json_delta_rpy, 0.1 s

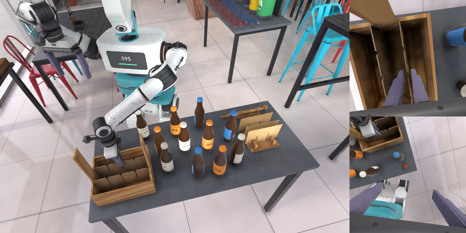R 334 -166 453, 0 0 -100, 0 -100 0, 128. L 544 49 121, 0 0 -100, -90 -44 0, 18. Base. Camera 951 466 936, -66 -20 -73, -22 97 -7

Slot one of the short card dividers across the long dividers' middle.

{"left": {"position": {"x": -2.8, "y": 6.3, "z": 21.9}}}
